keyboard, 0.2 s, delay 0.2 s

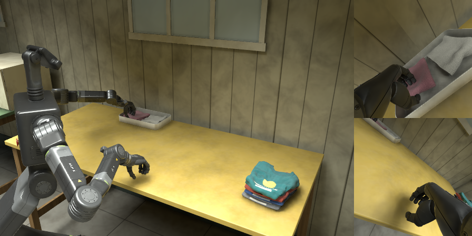R -201 857 1348, 10 98 14, 61 -17 77, 30, tips 15 24 125, 21 69 126, 4 69 125, -12 70 121, -27 72 109. L -329 865 2085, 12 98 16, -58 20 -79, 33, tips 15 -23 124, 21 -71 125, 4 -71 125, -13 -71 122, -28 -73 109. Base. Camera 905, -1 39 92, 100 2 0

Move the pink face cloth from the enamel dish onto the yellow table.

R> x1 L> d1 f6 w2 i1
